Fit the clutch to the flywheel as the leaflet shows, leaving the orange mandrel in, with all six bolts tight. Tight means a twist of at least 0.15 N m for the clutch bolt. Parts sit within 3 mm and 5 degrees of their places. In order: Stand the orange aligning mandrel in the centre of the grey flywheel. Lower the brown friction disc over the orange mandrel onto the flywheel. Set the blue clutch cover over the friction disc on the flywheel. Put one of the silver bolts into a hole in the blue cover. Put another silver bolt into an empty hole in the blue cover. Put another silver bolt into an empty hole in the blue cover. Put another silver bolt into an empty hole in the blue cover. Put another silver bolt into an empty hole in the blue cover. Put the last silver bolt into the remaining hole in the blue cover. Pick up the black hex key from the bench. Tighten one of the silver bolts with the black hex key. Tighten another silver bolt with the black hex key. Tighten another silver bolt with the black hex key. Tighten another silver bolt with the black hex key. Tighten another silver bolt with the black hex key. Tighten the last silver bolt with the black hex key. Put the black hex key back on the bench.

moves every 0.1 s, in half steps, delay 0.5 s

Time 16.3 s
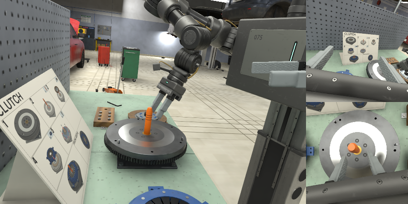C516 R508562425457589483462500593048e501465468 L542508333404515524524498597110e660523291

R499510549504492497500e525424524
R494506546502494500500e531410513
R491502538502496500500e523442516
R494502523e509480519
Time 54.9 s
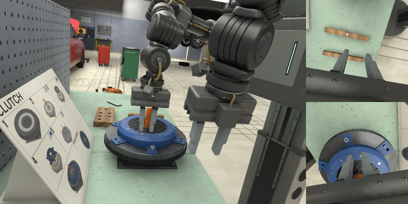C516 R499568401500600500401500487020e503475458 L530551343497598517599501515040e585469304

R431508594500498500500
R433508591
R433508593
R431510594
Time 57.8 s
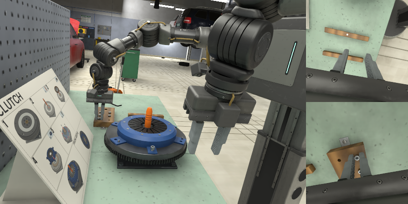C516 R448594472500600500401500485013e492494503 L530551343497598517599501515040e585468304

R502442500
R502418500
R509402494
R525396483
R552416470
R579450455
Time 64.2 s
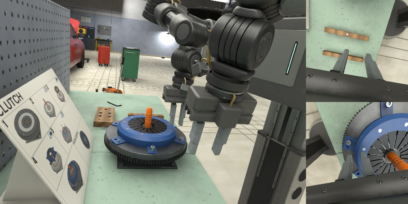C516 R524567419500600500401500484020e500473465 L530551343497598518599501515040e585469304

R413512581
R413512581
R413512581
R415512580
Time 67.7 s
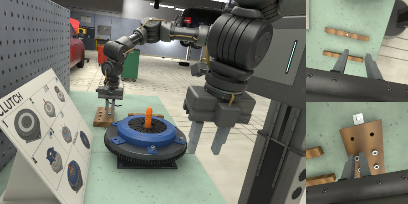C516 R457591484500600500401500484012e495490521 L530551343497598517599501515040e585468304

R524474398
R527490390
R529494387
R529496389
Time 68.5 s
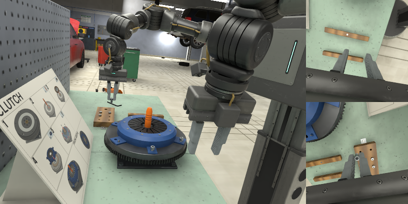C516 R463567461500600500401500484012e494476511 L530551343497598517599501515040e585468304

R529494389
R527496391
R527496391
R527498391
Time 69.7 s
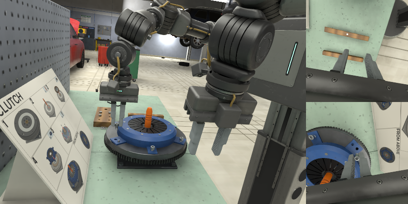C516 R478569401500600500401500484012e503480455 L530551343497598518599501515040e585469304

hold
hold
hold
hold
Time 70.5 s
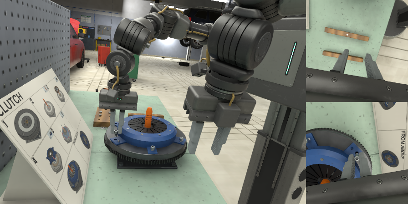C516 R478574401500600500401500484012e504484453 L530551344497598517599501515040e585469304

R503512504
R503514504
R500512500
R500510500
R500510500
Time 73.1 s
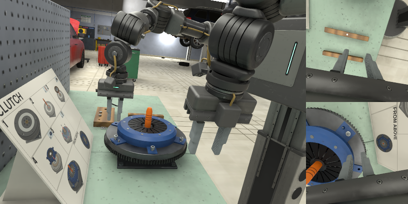C516 R472569416499600500401499484020e498480469 L530551343497598517599501515040e585469304

R460510605500502500500
R458512607
R460510605
R459512603
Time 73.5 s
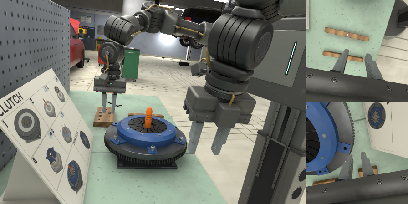C516 R464571437499600500401499484020e494480487 L530551343497598517599501515040e585469304

R464520594
R468534583
R478550557
R488562533
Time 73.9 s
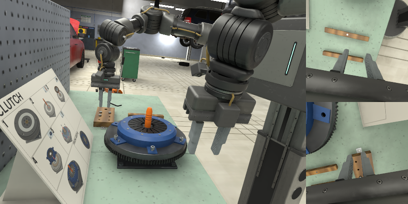C516 R455573459500600499401499485020e493481502 L530551344497598517599501515040e585469304

R496564511
R498558502
R500546500
R500534500500502500500
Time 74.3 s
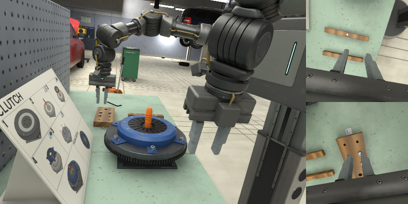C516 R448577478500600499401500485020e494483512 L530551344497598517599501515040e585469304

R500518500
hold
hold
hold
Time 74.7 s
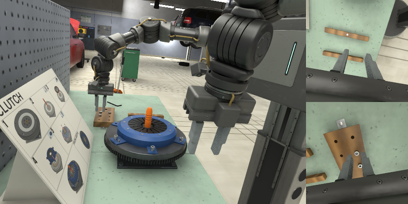C516 R446589482500600500401500485020e493491511 L530551343497598517599501515040e585469304

hold
hold
R502498500
hold
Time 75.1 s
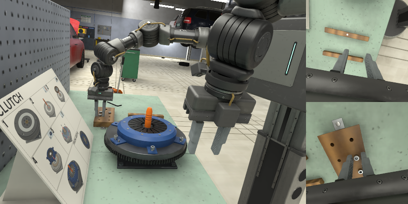C516 R446594482500600500401500486020e493495510 L530551343497598517599501515040e585469304

hold
R500500500
hold
hold
R500500500500500500480
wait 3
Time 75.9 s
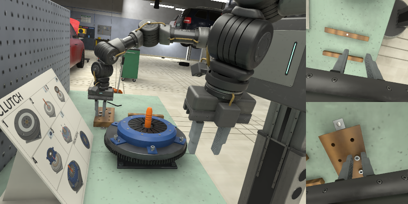C516 R446594482500600500401500486020e493494510 L530551343497598517599501515040e585469304

hold
hold
R500490500
R500470500
R500444500
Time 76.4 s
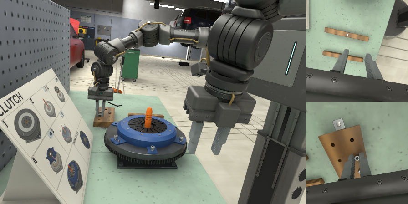C516 R446594482500600500401500486012e493495510 L530551343497598517599501515040e585469304

R500418500
R509402496
R524396488
R550416475
R578448460
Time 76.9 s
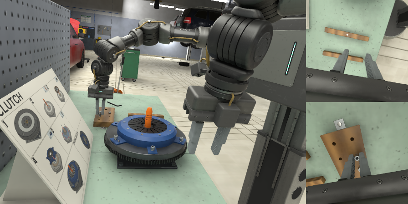C516 R446590482500600500401500486012e493493511 L530551343497598517599501515040e585469304

R599476450
R606490446
R606494445
R608496444500502498500e500482488
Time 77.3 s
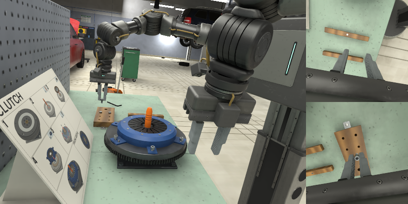C516 R449571480499600500401499486012e494481515 L530551343497598517599501515040e585469304

R608498444e498480476
R610496444
R608496444
R608496444
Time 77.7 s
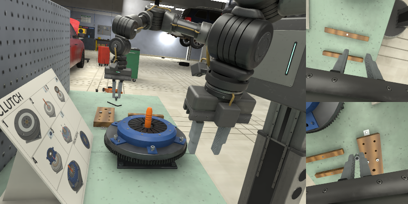C516 R468566471499600500401499486012e496476520 L530551344497598517599501515040e585469304

R606496445
R606496445
R606496445e497488415
R606498446e503490402
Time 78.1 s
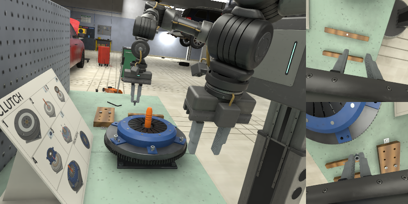C516 R490565460499600500401499487012e496473517 L530551343497598517599501515040e585469304

R588510456500502500500e503500412
R556534472e499526435
R526546487e496538464
R508544497500500498500e495536483
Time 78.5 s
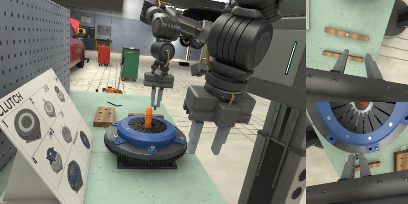C516 R511564449499600500401499487012e495472504 L530551344497598517599501515040e585468304

R500528500
R500512502
hold
hold
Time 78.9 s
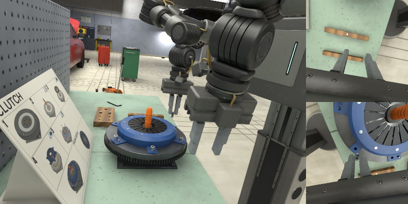C516 R526568441499600500401499488012e495473487 L530551343497598518599501515040e585469304

hold
R498506500
R500512500
R500516500
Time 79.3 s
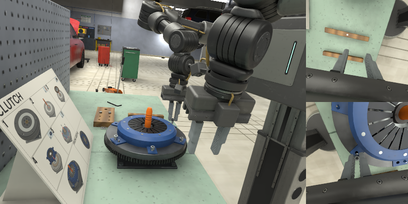C516 R526573441500600500401500488012e494478485 L530551344497598517599501515040e585468304

R500512500
R500510500
R500510500
R500510500
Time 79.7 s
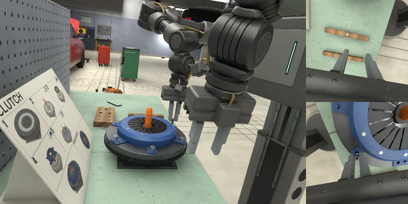C516 R526574441500600500401500488012e494478485 L530551343497598517599501515040e585468304

R500508500
hold
R500502500
hold
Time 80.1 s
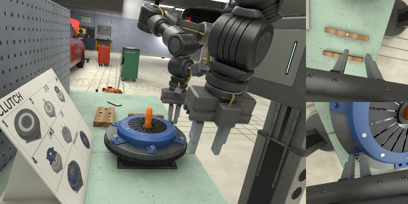C516 R526577441500600500401500488012e494481484 L530551343497598517599501515040e585468304

hold
R500502500500500500510
R500502500500500500508
hold
R496500499
R496488499
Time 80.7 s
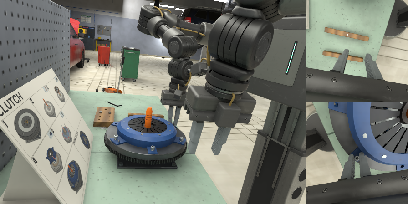C516 R527578441500600500401500488012e494482484 L530551343497598517599501515040e585468304

R496468501
R483452509
R462446525
R437460548
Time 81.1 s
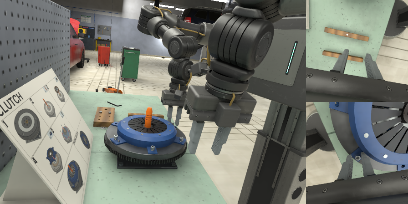C516 R527578441500600500401500487020e494482484 L530551344497598517599501515040e585468304

R420486563
R411506571
R407512569e507506596
R408510567
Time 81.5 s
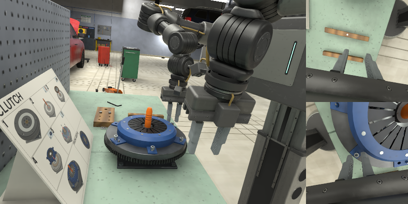C516 R526573442500600500401500488020e494478486 L530551343497598517599501515040e585468304

R410508567500500502500
R411510569
R409510569
R407510569
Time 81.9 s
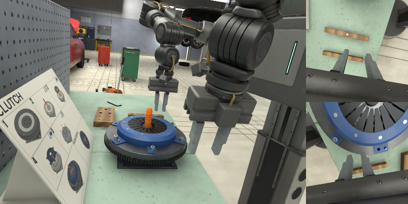C516 R511569453500600500401500487020e494475505 L530551344497598517599501515040e585468304

R409510569
R411510569
R411510569e507502519
R412516566
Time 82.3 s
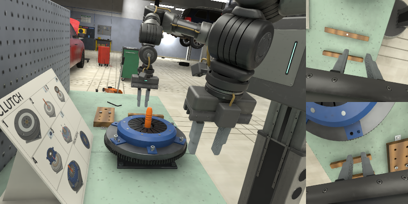C516 R493571466500600500401500488020e496477522 L530551343497598517599501515040e585468304

R417524560
R435540548
R461556529
R480566514
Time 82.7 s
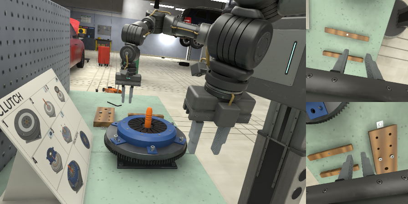C516 R474573480500600500401500488020e499480530 L530551344497598517599501515040e585468304

R494564503
R500554498
R502542500
R500526498
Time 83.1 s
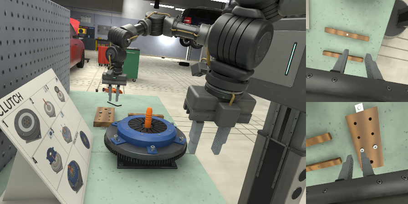C516 R458578492500600500401500488020e499482530 L530551344497598517599501515040e585469304

R500512500
hold
hold
R502498500500500500480
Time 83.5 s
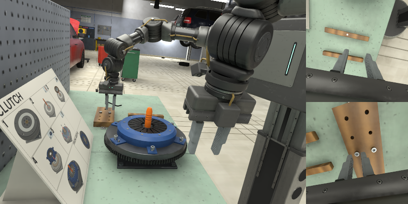C516 R455590494500600500401500488020e497490527 L530551343497598517599501515040e585469304

hold
hold
R500500500
hold
hold
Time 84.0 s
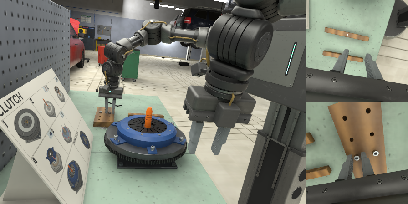C516 R455594494500600500401500488020e497492527 L530551343497598517599501515040e585469304

R500496500
R500480500
R502460500
R502432500
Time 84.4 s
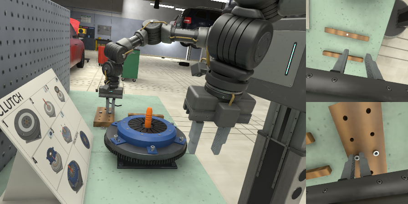C516 R455594494500600500401500488012e497492527 L530551343497598517599501515040e585469304

R504414497
R505400485
R510404466
R517430434e497452470
R524460406
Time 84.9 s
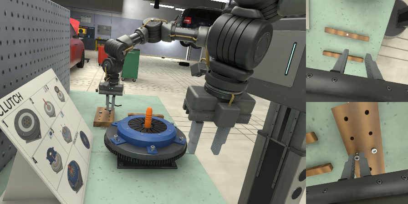C516 R456589494500600500401500487012e497490528 L530551343497598517599501515040e585469304

R529484391
R531492389
R531494389
R533492387
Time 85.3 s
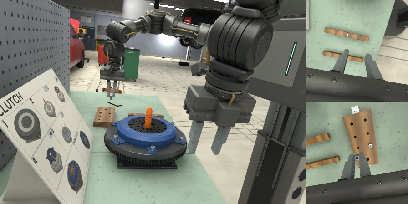C516 R457570490499600500401499488012e499480530 L530551344497598517599501515040e585469304

R533494388
R531494389
R531496387
R528500393
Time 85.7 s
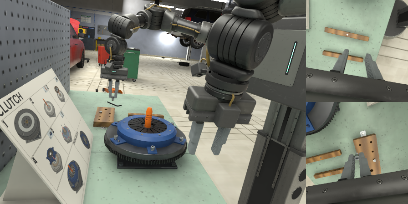C516 R463566468500600500401500488012e496475517 L530551343497598517599501515040e585469304

R522520427
R513540461
R504546487
R500538498498500500500
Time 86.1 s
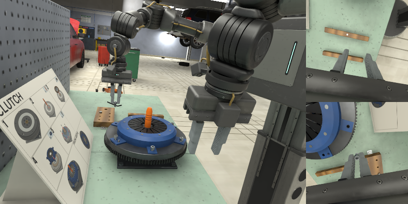C516 R469565446500600500401500488012e494475500 L530551344497598517599501515040e585468304

R498520502
hold
hold
hold
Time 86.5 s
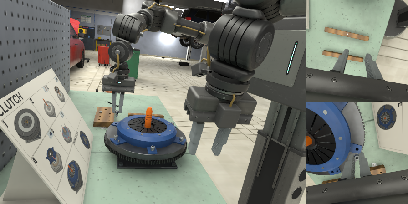C516 R473570432500600500401500488012e494478486 L530551343497598518599501515040e585468304

hold
R500506502
R500512502
R502514500
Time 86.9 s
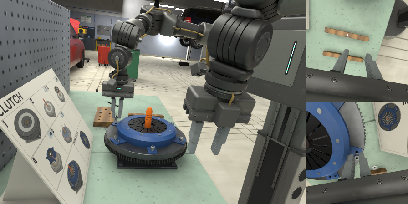C516 R473574432500600500401500488012e494482485 L530551343497598517599501515040e585468304

R500512500
R500510500
R500510500
R502510500
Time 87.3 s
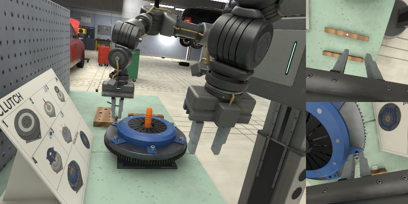C516 R473574432500600500401500488012e494482485 L530551344497598517599501515040e585468304

R502508500
R500504500
R500502500
hold
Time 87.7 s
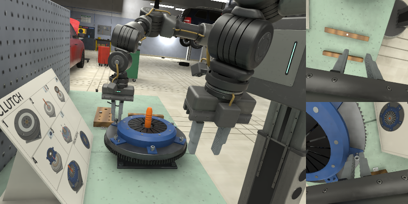C516 R473577432500600500401500488012e493484485 L530551343497598517599501515040e585469304

hold
R500502500500500500510
R500502500500500500508
hold
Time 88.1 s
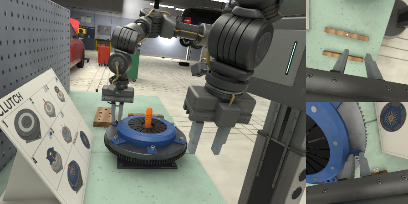C516 R473578432500600500401500488012e493485485 L530551343497598517599501515040e585468304

hold
R502496502
R502478502
R499456506500502500500
R487446529500506500500e501460530
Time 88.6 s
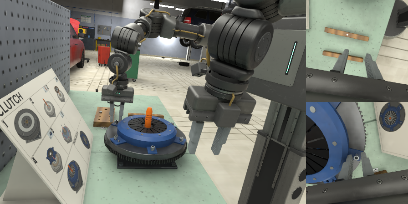C516 R472578432500600500401500488020e493485485 L530551343497598517599501515040e585469304

R474454559500512500500e501462549
R461478586500518500500e498482569
R453502600500522500500
R448514607500522500500
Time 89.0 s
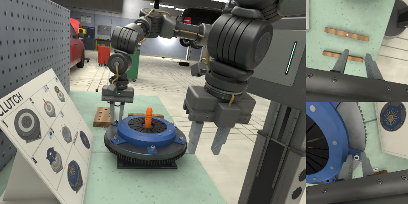C516 R473577433500600500401500488020e493484485 L530551343497598517599501515040e585469304

R450514604500522500500
R453514602500522500500
R454514604500524500500
R452514604502524500500
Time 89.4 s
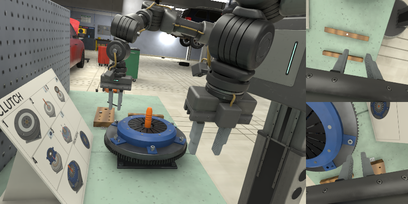C516 R468568442500600500400500495020e493478494 L530551343497598518599501515040e585469304

R451516602502522500500
R454524598500520500500
R460534584500518502500
R472550560500514502500
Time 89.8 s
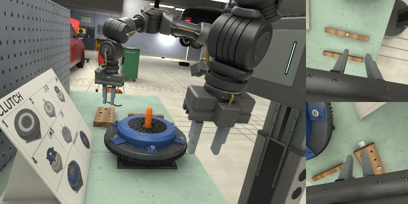C516 R458571463500600499401500511020e494480509 L530551344497598517599501515040e585468304

R486562533
R494566513
R496560503
R500548500
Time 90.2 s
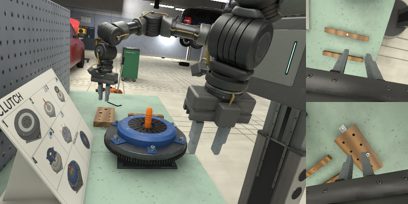C516 R449575484500600500403500526020e495484518 L530551344497598517599501515040e585468304

R502534500500502500500
R502518500
R500506498500500500500
R500500500
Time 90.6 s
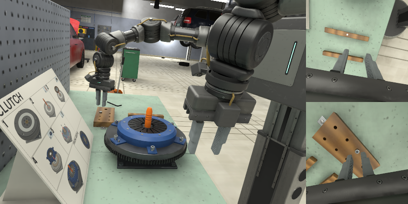C516 R445586492500600500405500532020e494491519 L530551344497598517599501515040e585468304

hold
hold
R500500500500500500480
hold
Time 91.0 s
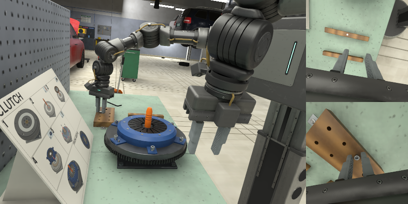C516 R445594493500600500405500533020e494496517 L530551344497598517599501515040e585468304

hold
hold
hold
hold
